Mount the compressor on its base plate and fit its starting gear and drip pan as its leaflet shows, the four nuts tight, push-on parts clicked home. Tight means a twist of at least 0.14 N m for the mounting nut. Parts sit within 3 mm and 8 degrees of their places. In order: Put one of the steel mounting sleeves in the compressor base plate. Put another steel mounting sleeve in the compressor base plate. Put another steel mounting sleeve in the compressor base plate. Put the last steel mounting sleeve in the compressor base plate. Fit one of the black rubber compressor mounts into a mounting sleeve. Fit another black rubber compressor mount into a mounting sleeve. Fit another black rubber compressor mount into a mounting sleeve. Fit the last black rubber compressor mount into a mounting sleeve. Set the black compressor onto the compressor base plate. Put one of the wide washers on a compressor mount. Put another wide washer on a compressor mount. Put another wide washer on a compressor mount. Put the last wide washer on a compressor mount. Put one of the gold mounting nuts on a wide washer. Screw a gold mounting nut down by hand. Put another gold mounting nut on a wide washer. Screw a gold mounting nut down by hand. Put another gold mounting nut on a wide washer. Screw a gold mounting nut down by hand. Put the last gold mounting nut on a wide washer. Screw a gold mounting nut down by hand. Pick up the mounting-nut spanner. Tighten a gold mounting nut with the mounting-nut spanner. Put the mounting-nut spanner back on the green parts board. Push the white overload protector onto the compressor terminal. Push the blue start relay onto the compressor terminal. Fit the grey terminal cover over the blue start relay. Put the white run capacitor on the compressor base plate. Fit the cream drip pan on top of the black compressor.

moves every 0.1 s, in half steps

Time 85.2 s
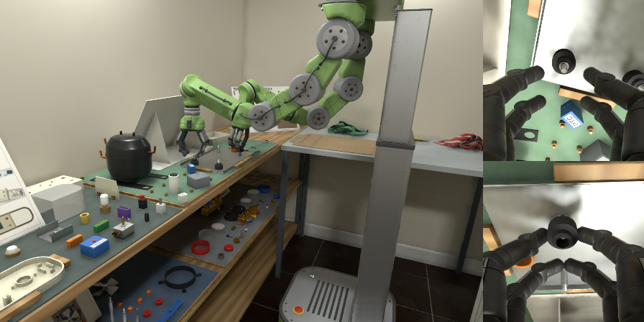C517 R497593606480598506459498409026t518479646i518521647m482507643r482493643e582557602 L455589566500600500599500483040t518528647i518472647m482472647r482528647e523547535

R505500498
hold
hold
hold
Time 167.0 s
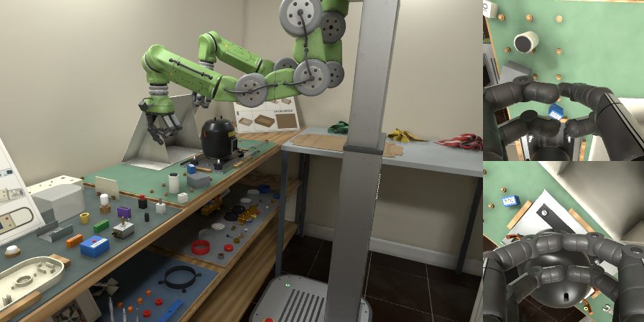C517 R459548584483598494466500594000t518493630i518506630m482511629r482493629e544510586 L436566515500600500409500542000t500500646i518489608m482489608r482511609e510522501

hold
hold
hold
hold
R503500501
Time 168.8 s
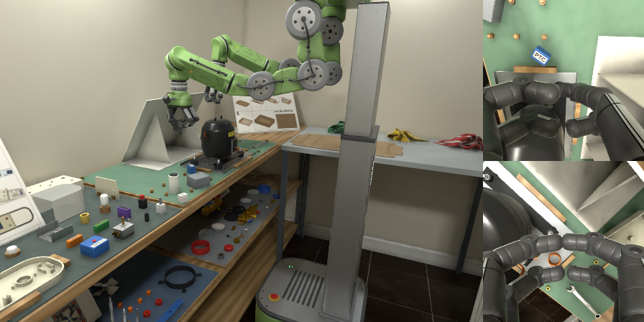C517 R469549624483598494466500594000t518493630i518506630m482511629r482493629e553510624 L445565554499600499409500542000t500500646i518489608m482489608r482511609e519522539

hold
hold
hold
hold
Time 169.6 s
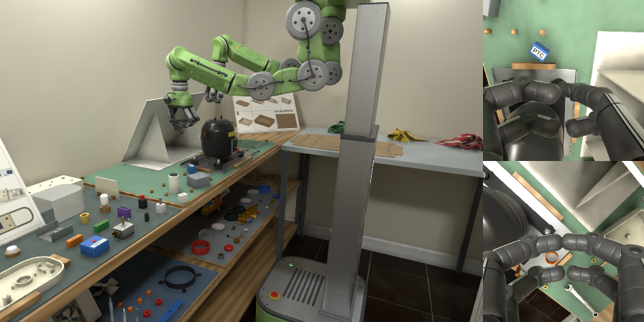C517 R469549624483598494466500594000t518493630i518506630m482511629r482493629e553510626 L445566555500600500409500542000t500500646i518489608m482489608r482511609e519522541

R503530497e498530501 L503530497e498532501
R501544497e498544501 L501546497e498544501
R502550499e498548501 L502552499e498548501
R503550501e498548501 L503548501e498548501
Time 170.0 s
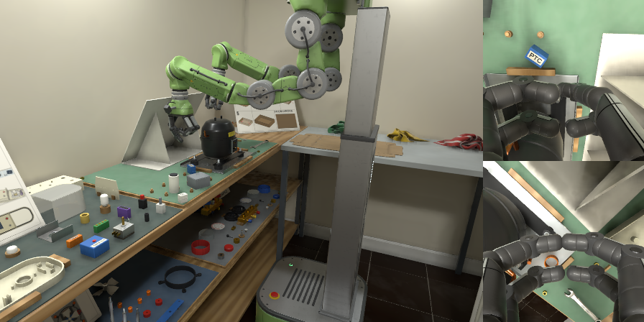C517 R469557624483598494466499594000t518493630i518506630m482511629r482493629e553518626 L445575554500600500409500542000t500500646i518489608m482489608r482511609e519530541

R503542503e498544501 L503538501e498544501
R503524501e496532500 L503524501e496532502
hold
hold
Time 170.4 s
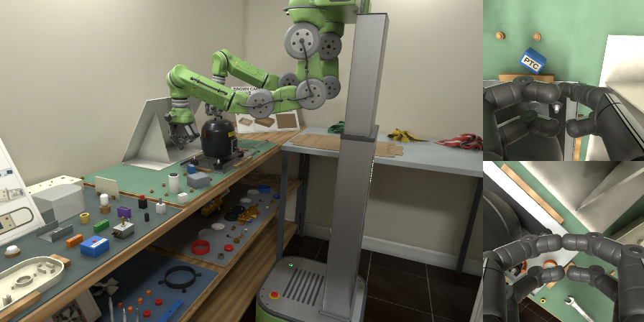C517 R469563624483598494466499594000t518493630i518506630m482511629r482493629e553525626 L445581554500600500409500542000t500500646i518489608m482489608r482511609e519537540

hold
hold
hold
L525510506519500494500
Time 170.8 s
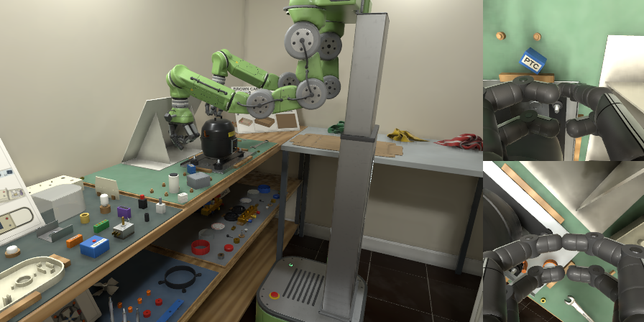C517 R469563624483598494466499594000t518493630i518506630m482511629r482493629e553524626 L446581555500600501409499542000t500500646i518489608m482489608r482511609e519537541

R503500501 L551522510540500486500
L574534513559500480500
L584538517568500476500
L574532517561500479500
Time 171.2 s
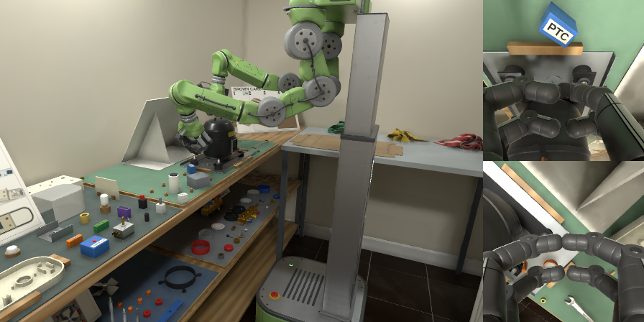C517 R469563624483598494466499594000t518493630i518506630m482511629r482493629e553524626 L461588559514590542409495541000t500500646i518489608m482489608r482511609e527543535

L552522514544498485500
L527512507525498491500
L512504503
hold
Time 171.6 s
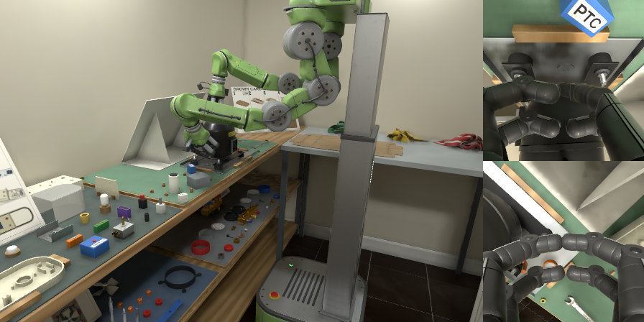C517 R468564624483598494466499594000t518493630i518506630m482511629r482493629e553524626 L466590560518581555408494539000t500500646i518489608m482489608r482511609e531546533

L503500501
L503500501
L503508507500502500500
L507518515
L506524519
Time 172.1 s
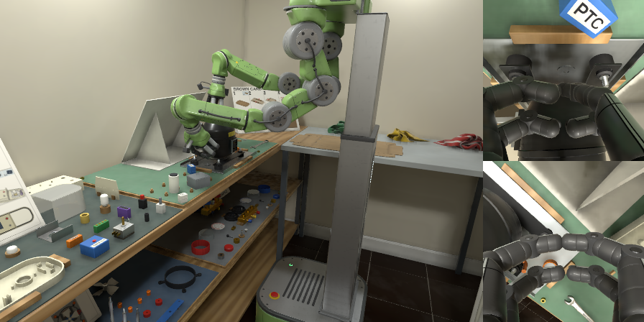C517 R469563624483598494466499594000t518493630i518506630m482511629r482493629e553524626 L466592562519581555408494540000t500500646i518489608m482489608r482511609e531547533

Ri500499499 L506524519
L506520517
L506518517
Ri500498499 L506514517
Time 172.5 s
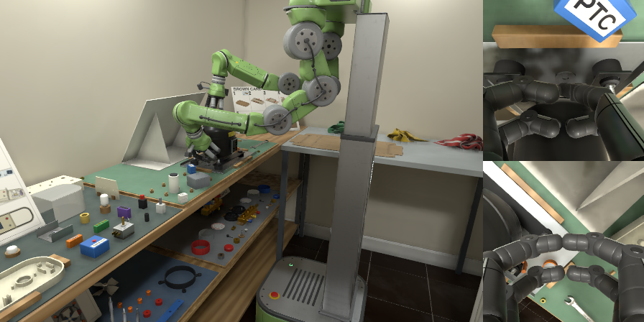C517 R469563624483598494466499594000t518493630i518506630m482511629r482493629e553524626 L467597566519581555409494540000t500500646i518489608m482489608r482511609e533550534

L504512514
L506510513
L505506511
L503504507
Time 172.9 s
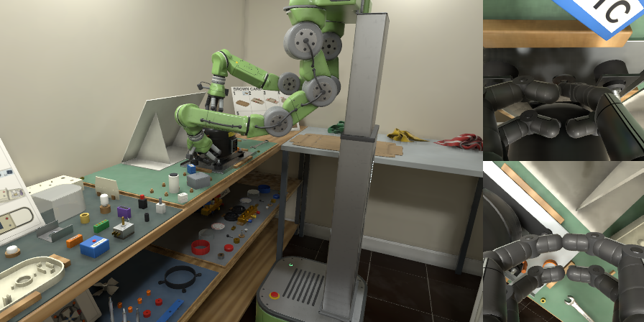C517 R469563624483598494466499594000t518493630i518506630m482511629r482493629e553524626 L468599568519581555409494540000t500500646i518489608m482489608r482511609e533551535

hold
hold
hold
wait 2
L503498497
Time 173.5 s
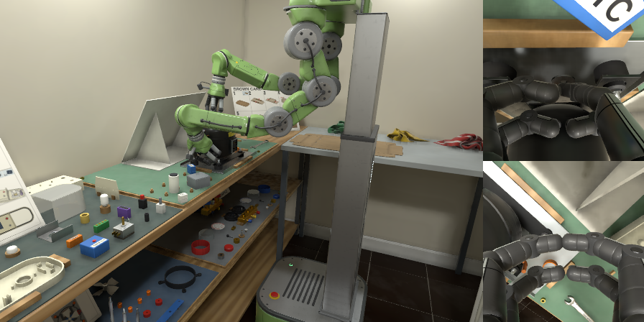C517 R469563624483598494466499594000t518493630i518506630m482511629r482493629e553524626 L468599569519581555409494540000t500500646i518489608m482489608r482511609e533551535

hold
Ri500497499
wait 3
L502500499
hold
L502502499
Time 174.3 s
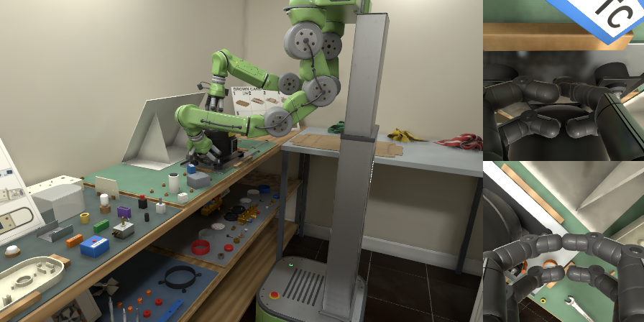C517 R469563624483598494466499594000t518493630i518506630m482511629r482493629e553524626 L468600568519581555409494540000t500500646i518489608m482489608r482511609e533551535

hold
L503502501
hold
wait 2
L501500497496500502500
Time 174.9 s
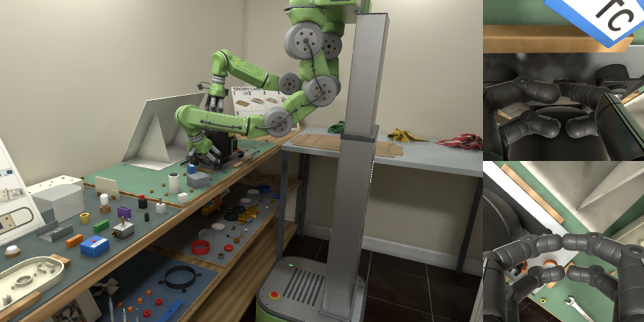C517 R469563624483598494466499594000t518493630i518506630m482511629r482493629e553524626 L468600568519581555409494540000t500500646i518489608m482489608r482511609e533551535

Ri500498499 L499500494495500502500t501500501
L499500492493500503500
L500500489493500503500
L500502489493500503500
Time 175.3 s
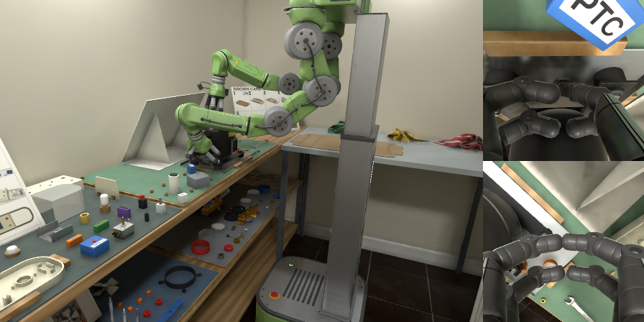C517 R469563624483598494466499594000t518493630i518506630m482511629r482493629e553524626 L467600567517584551409494540000t500499647i518489608m482489608r482511609e533551535

L500502489493500503500t501501500
L500502489493502503500
L499502487495502502500t502501501
L499502487495500502500
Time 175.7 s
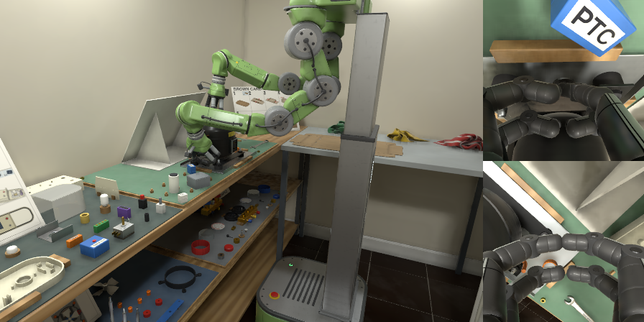C517 R469563624483598494466499594000t518493630i518506630m482511629r482493629e553524626 L467600564516587547409494541000t500500646i518489608m482489608r482511609e534550535

L499502487495500502500
L501504487494502501500t502501501
L501504487494502501500
L501502487495502502500t502501501
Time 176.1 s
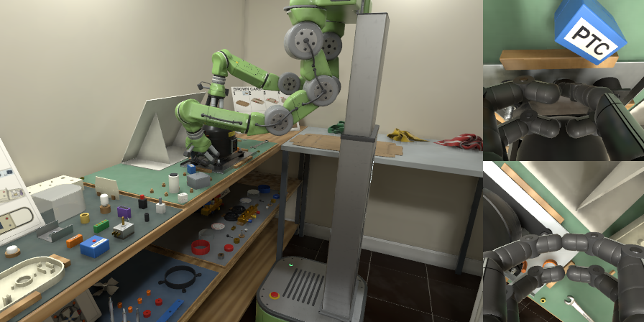C517 R469563624483598494466499594000t518493630i518506630m482511629r482493629e553524626 L466600562515589544410494542000t500500646i518489608m482489608r482511609e533550535

L498502486495502502500
L498502486495502502500
L498502486495500502500
L501502487495500502500
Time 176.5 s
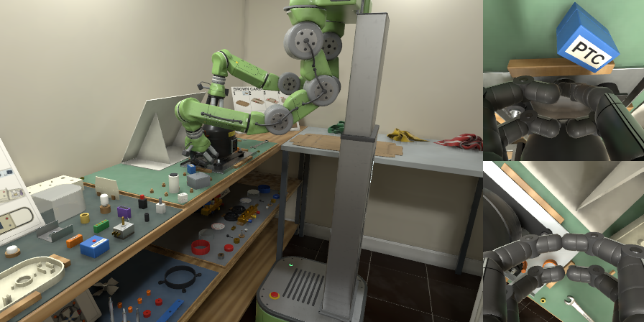C517 R469563624483598494466499594000t518493630i518506630m482511629r482493629e553525626 L465600559514590541410494543000t500500646i518489608m482489608r482511609e533549535

L501502488494502501500
L501502493
L500502496
L501502497498500501500t502501502
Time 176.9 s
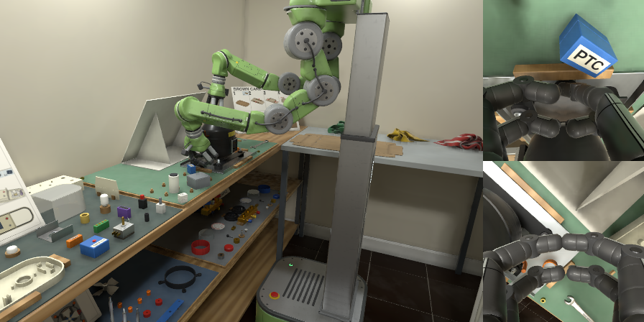C517 R469563624483598494466499594000t518493630i518506630m482511629r482493629e553524626 L465600557514591539410495544000t500500646i518489608m482489608r482511609e533549534

hold
L502498499500500500500
L502492499
L502480499
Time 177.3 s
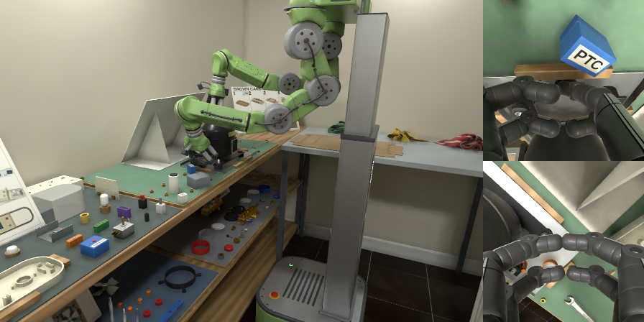C517 R469564624483598494466499594000t518493630i518506630m482511629r482493629e553525626 L465599557514591538410495544000t501500648i518489608m482489608r482511609e533548534

L504464505510498493500t500500499
L507448510522498486500t499499499
L507442515529498481500t498499499
L507446516530498478500
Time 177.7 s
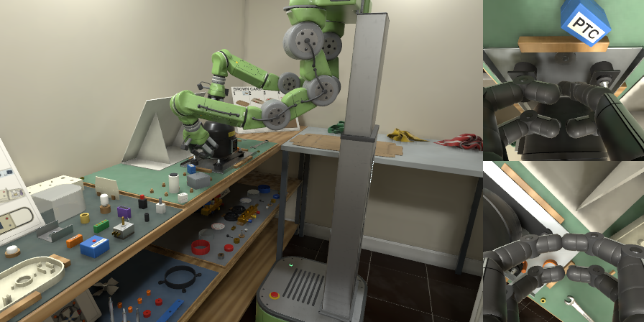C517 R469563624483598494466499594000t518493630i518506630m482511629r482493629e553524626 L466590559521584550410497543000t501500647i518489608m482489608r482511609e529544533

L505464511523498483500
L502484505
L503496501
hold
hold
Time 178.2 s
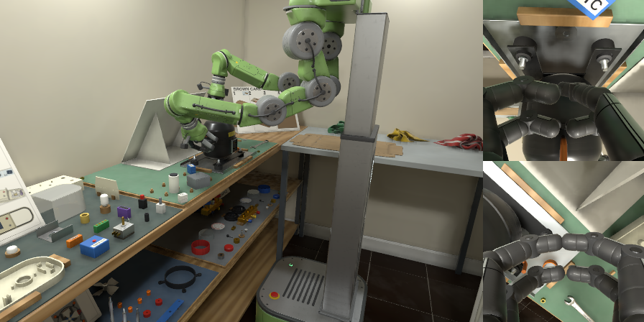C517 R469563624483598494466499594000t518493630i518506630m482511629r482493629e553524626 L466585561526577558409500542000t500500647i518489608m482489608r482511609e527541532

hold
hold
L503498503
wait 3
Lt501505502i500499506m500499505r500501505
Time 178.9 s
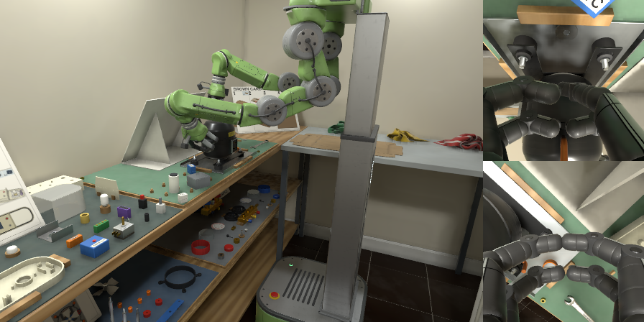C517 R469563624483598494466499594000t518493630i518506630m482511629r482493629e553524626 L466585561526577558409500542000t500500647i518489608m482489608r482511609e527541532

Lt505524506i500489523m500488523r500511523
Ri500499499 Lt512549506i500464537m500464537r500536537
Lt513558500i500447532m500447532r500553532
Lt511546495i500452516m500452516r500548516
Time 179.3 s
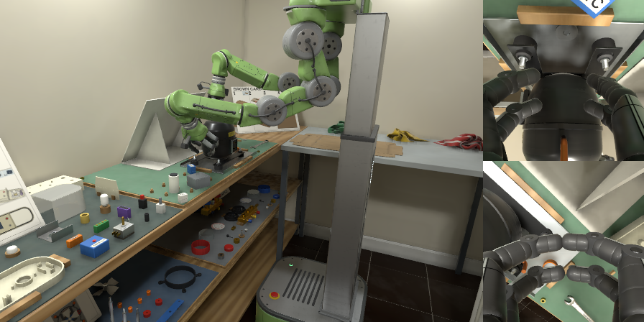C517 R469563624483598494466499594000t518493630i518506630m482511629r482493629e553524626 L466585561526577558409500542070t510544654i518458645m482458645r482542645e527541532

Ri500498499 Lt506530493
Lt505514495i500486498m500486498r500514498
hold
Li500498499m500498499r500503499
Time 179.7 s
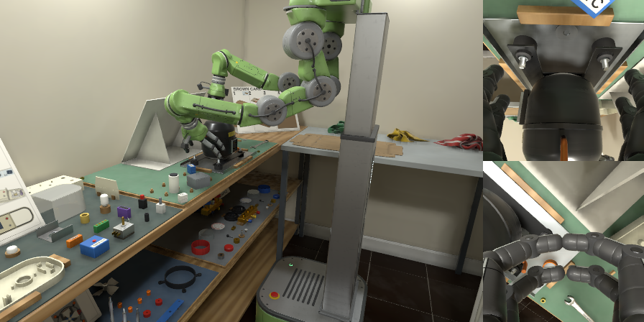C517 R469563624483598494466499594000t518493630i518506630m482511629r482493629e553524626 L467585561526577558409500542126t518573647i518428647m482428647r482572647e527541532

L503500501t501495500i500507500m500506500r500494500
Lt500489500i500512500m500512500r500489500
L503502501t500487500i500511500m500512500r500489500
Lt500490500i500511500m500511500r500490500
